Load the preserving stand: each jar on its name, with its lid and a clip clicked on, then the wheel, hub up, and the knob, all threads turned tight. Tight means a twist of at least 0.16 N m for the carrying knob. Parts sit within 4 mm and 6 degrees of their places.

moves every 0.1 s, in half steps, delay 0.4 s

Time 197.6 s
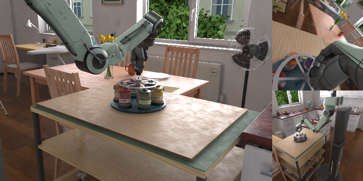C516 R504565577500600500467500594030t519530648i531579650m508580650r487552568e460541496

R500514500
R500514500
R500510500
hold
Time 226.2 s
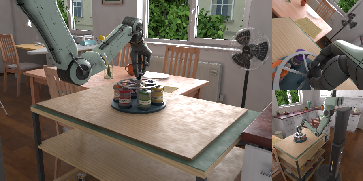C516 R504570576500600499548501588032t519530648i531581649m508581649r486551568e444550489

R500500502500578498500t503515497i499493499m500493498
R500500502500580498500t503514497i499494499m500494499
R500500502498582500500t503513497
R502500502498582500500t502510498i499495499m500495499
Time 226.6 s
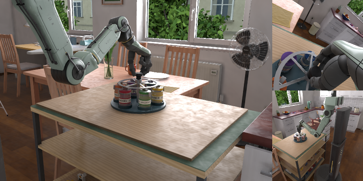C516 R504570576499600500588501548030t519531648i531581649m508581649r486551568e439551493

R502500502498564500500t501505499i499498499m500498499
R500500502498536500500t500501500i500501500m500500499
R500500502500494500500t501500500m500501500
R500500500500450500500t500499500
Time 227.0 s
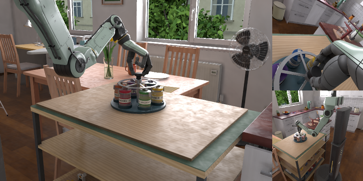C516 R504570576500600500599500490031t519531648i531581650m508581650r486551568e439546504

R500500500500426500500i500501500m500501500
R500500500502420500500t500498500i500502500m500501500
R502500500502422500500t500495500i500504500m500504500
R502500500502422498500m500505500
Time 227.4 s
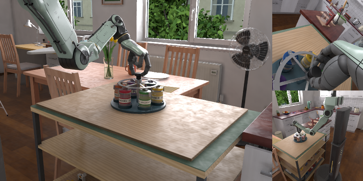C516 R504570577500600500594500465033t518530649i531582650m508582649r486551568e440542510

R500500500502424500500t500497500m500503500r500499502
R500500498502426500500r500499506
R500500498502428500500r501497508
R500500498500428500500t501500500r501498508
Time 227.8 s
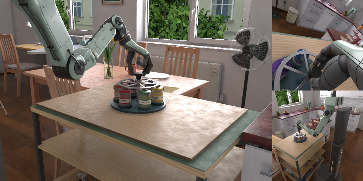C516 R504570577500600499597501523037t519528649i531584650m508584650r486551568e439549498

R502500500500428502500r501499506
R502500500502426502500i499501500r500500504
R502500500502424502500
R502500498500422502500
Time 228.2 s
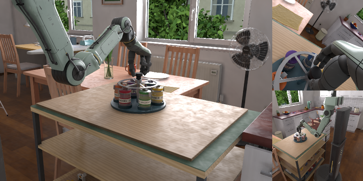C516 R504570577501600499569500573043t519525649i531587650m508587650r486550573e441551490

R502500498500422502500
R500500500500420502500
R500500500500420502500t500502500i500499500m500499500
R502498498498420502500t500505500i500495500m500495500
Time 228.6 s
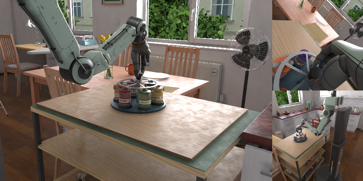C516 R504570577501600500518500598043t520525649i531587650m508587650r487549579e449549490

R502498498498424502500
R500498500500450502500t500504500i500495500m500495500
R498498500500480500500t500499500i500495500m500495500
R498498500500520500500i500495500
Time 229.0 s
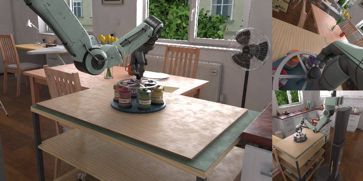C516 R504570577501600500458500591043t520525649i530587650m508587650r487549579e461541497

R500500500500556500500t499500500i501500500m501500500
R500500498500570500500t501511498i500498499m500498499r500500499
R500500498500572500500t502521495i499494498m500493497r500500496
R500500500500570500500t503527493i498489497m499488496
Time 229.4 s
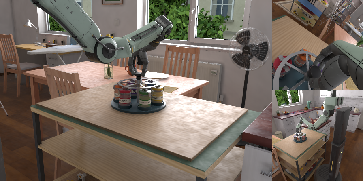C516 R504570577500600500426500568034t520528649i530582650m508581650r487549579e468533503

R500500502500566500500t503524493i498488497r500500496
R500500502500546500500t503524494i498487497m499487496r500500497
R500500502500524498500t503525493r500500497
Ri499488497r500501497
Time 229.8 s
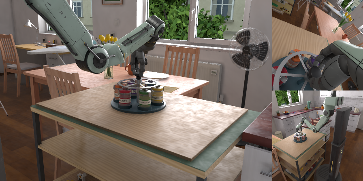C516 R504570576500600500466500594032t519530648i531581650m508581650r487549578e459542496

Rr500501497
hold
Rr500501497
R500500500500506500500t502519495i498492498m500491497
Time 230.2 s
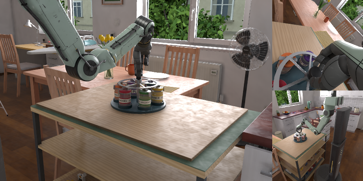C516 R504570577500600500502500600030t519530648i530580650m508580650r487549573e452547492

R500500500500530500500t501507499i499497499m500497499r500500501
R500500500500558500500t501500500i501500500m500499500
R498500500500570500500t500501500i501500500m499500500
R498502500500570500500t500501500i500499500m500499500
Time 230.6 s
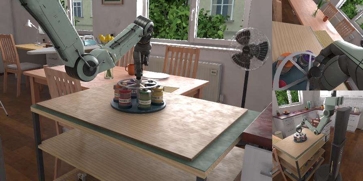C516 R504570577500600500502500600030t520530648i531579650m508579650r487550570e452547492

R500502500500570500500
R500502500500570498500
R498502500498572498500t501503499m500498499
R498502500498572500500
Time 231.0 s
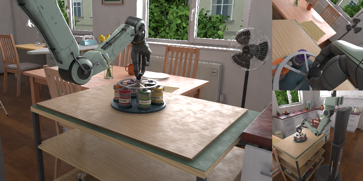C516 R504570577500600500539500592033t520528649i532581650m508581650r487550571e446550489

R498502500498570500500
R498500500498570500500t501503499i500498499m500497499
R498500500498572500500t501506499i499496499r500499508
R500500502498572500500t501511498i499493499m500494498r500499505
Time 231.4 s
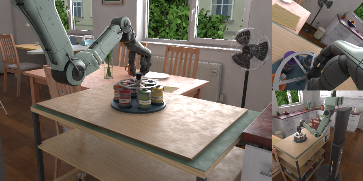C516 R504570577500600500581500559033t519528649i531580650m508581650r487550571e440551491

R500500502498570500500t502519496i498490498m500490497r500500501
R498500500498566500500t502517496i499492498m500492497
R498500500498546502500t501505499i500498499m500498499r500500499
R498500500498518502500t500499500i500501500m500501500
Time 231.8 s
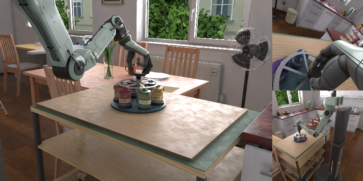C516 R504570577500600501600500508033t519529648i531580650m508581650r487549573e438548500

R498500500500476500500t501498500i500502500m500501500
R500500500500438500500t501498500m500501500r500500501
R500500500500422502500t500498500i500501500m500501500
R500500498500420500500t500496500i500503500m500503500
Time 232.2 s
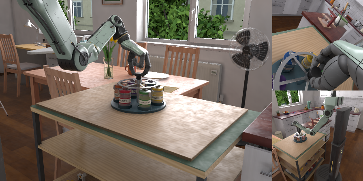C516 R504570577501600500593500462031t518530648i531580650m508581650r487549574e440541510

R500502500500420500500t500497500i500503500m500504500
R500502500500422500500t500499500i500504500r500500501
R500500498502426500500i500503500m500503500r500499502
R500500498502428500500m500501500r500499503
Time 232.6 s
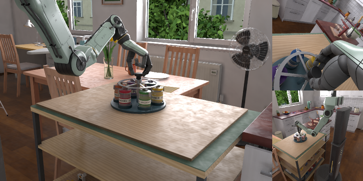C516 R504570577500600500600500498036t519528648i531582650m508583650r487549575e439546502

R500500498502428502500t500500501i499501500r500500503
R502500500502428502500r500500502
R502500500500426502500
R502500500500424502500
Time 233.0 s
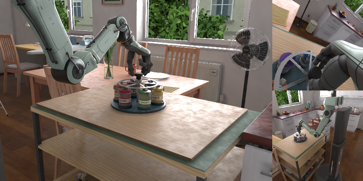C516 R504570577501600499583500555042t519525648i531586650m508587650r487549576e439551492

R502500500500424502500
R500500500500422502500
R500500500500420502500
R502500498500420502500
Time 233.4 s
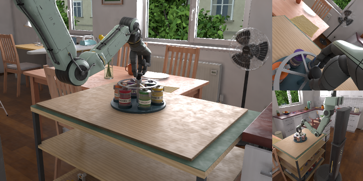C516 R504570577501600499541500591043t519525649i530587650m508588650r487548579e445550490

R502500498500420502500t501505500i500496500m500496500
R500498500500420502500t501506500i500495500m500494500
R500498500500432502500t500506500i500494500
R500498500498460502500t500500499i500494500m500494500
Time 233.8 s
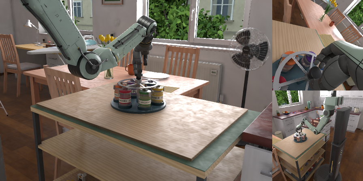C516 R504570577501600500481501598043t519525649i530587650m508588650r487548579e456544494

R498498500498496502500i500499500m500494500
R498500500500536500500t499503499i500498499m500499499
R500500500500562500500t500513498i500496499m500497498r500500499
R500498498500572500500t502522496i499491498m500494497r500500496
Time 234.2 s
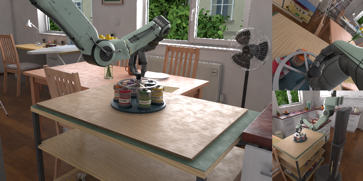C516 R504570577501600501430500572035t521529649i530582650m508582650r487548579e467534502

R498500498500572500500t504529492i498487497m499489496
R498500502500570500500r500500496
R498500502500560500500t505527492i498486496m499487495r500500497
R498500502500538500500r500500497
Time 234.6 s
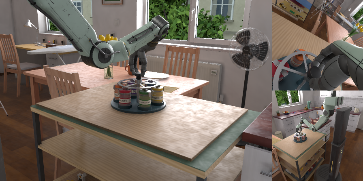C516 R504570577500600500446500584033t519528649i531581650m508580650r487548579e464538499

R500500502500518500500t508527492r500501497
Rr500501497
hold
Rt509527492m500488496r500501497
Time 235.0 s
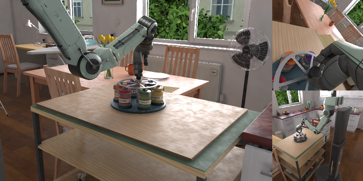C516 R504570576500600500495500600030t517531649i531580650m507580650r487548574e454546492

hold
R500498502500510500500
R498500502500528500500t510527492r500502498
R498500502500536498500
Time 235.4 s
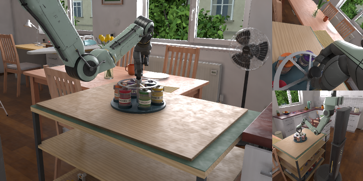C516 R504570576500600500502500600029t516531649i531580650m507580650r487549571e452547491

R498500502500528498500
R498500502500516500500
hold
Rt512528492
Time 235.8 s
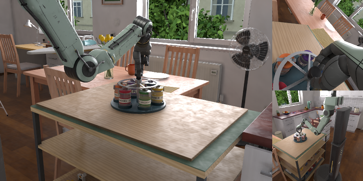C516 R504570577500600500511500599029t517531649i531579650m508579650r487550568e450548491

hold
hold
R500500502500524500500
R500500502500542500500
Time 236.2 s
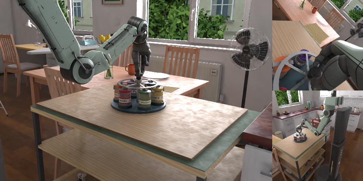C516 R504570577500600500524500597029t517531649i531579650m508580650r487552567e448549490

R498498502500534500500t513528492i497486496
R498500502500520500500
R500500500t518528491m499487495
hold
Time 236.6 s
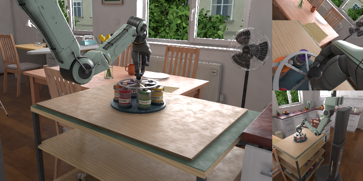C516 R504570577500600500530500595029t517531649i531579650m508579650r487552567e447550490

hold
Rt510514497i498494498m500493498
Rt500500501i500499500m501500500
Rt500499500i500501500m500501500
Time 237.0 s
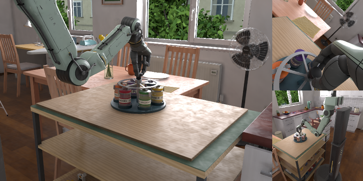C516 R504570577500600500544500590029t513531648i531578650m508580650r487552567e445550489

hold
R500500500t501500500i500501500m500501500
Rt501499500i500501500m500501500
Rt502496500i500505500m500505500r500500501
Rt505493500i499510500m500508500r500498505
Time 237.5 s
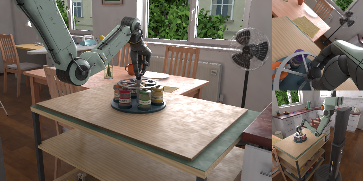C516 R504570577500600500545500589032t512529649i532579650m508582650r487552567e445550489

Rt506491500i499512500m500510500r500498506
Rt505491500i499511500m500510500r500499506
Rt503495500m500506500r500499507
Rr500499506
hold
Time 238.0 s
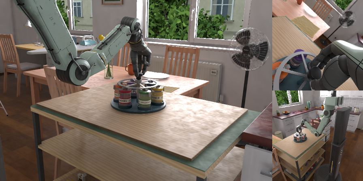C516 R504570577500600500546500589041t514525649i532585650m508586650r487551568e444550489

Rr500499502
R498492498500502500500
R496478494500504500500
R489460483500510500500
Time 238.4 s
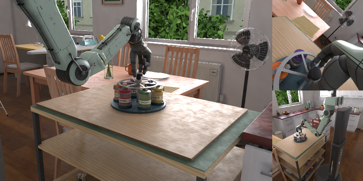C516 R504570577500600500546500589059t519517649i531595650m508595650r487549577e444550489

R478446470500518500500
R471440462500524500500t500497500i500503500m500503499
R469440460500526500500t500493500i500507500m500507499
R471450462498524500500t500490500i500510500m500510500
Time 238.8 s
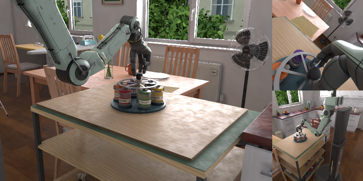C516 R504568576500600500547500588059t519517649i531595650m508595650r487548579e444550490

R476464468498520500500
R484478477498514502500
R489492485498510502500
R494500494
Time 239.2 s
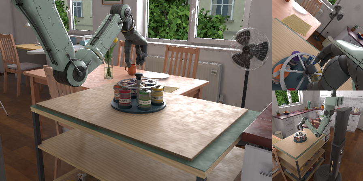C516 R498555568500600501561499579064t519515649i531598650m508598650r487548579e442552489

R498502498
hold
hold
hold
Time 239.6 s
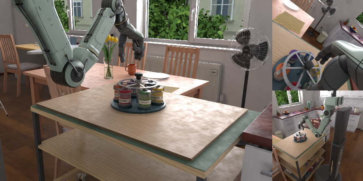C516 R494549563500600500571499571079t519507649i531606650m508606650r487548579e440552488

hold
hold
hold
hold
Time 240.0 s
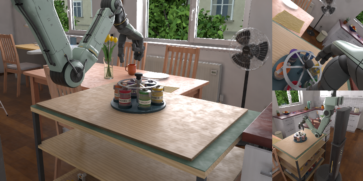C516 R494550563500600500571500571079t519507649i531606650m508606650r487548579e439552488

hold
hold
hold
hold
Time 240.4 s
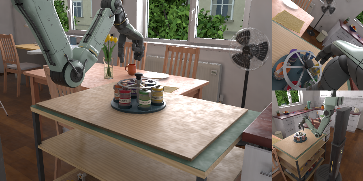C516 R494550563500600500571500571079t519507649i531606650m508606650r487548579e439552488

done
